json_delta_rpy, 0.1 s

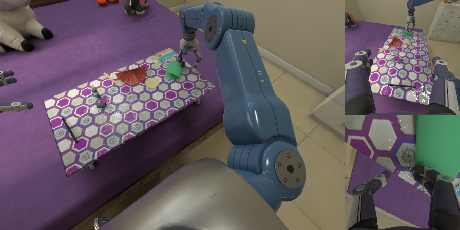R 619 -512 200, -9 -7 -99, 79 60 -11, 51, tips 0 -35 146, 12 33 146, -12 33 147. L 608 142 417, 14 -91 -38, -99 -16 1, 126, tips 0 75 145, 12 -74 147, -12 -74 147. Camera 131 -40 733, 43 -32 -84, -58 -81 1

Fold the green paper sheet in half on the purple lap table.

{"right": {"position": {"x": -0.2, "y": -0.4, "z": 2.5}, "grip": 0.41}}
